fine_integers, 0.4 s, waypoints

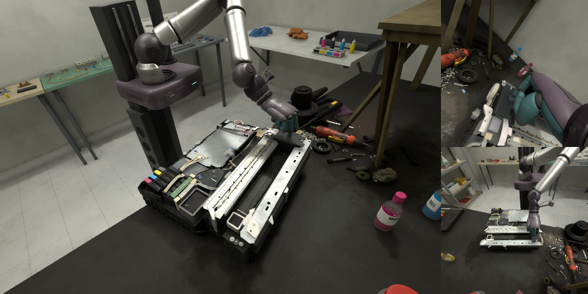R 578 78 134, 22 0 -98, 98 0 22, 0, tips 21 44 80, 17 47 124, 6 44 74, -10 40 66, -22 38 59. Base. Camera 804 -498 583, -53 57 -63, 78 61 -11
57794,7772,13433,21091,21044,2305,0,2084,4436,8007,1747,4747,12443,573,4358,7425,-1019,4003,6587,-2221,3838,5950,0,0,0

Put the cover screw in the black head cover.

57671,7930,15633,21104,21104,2142,0,2165,4435,8086,1708,4757,12459,572,4281,7478,-1022,4004,6577,-2215,3839,5941,-45,-25,2
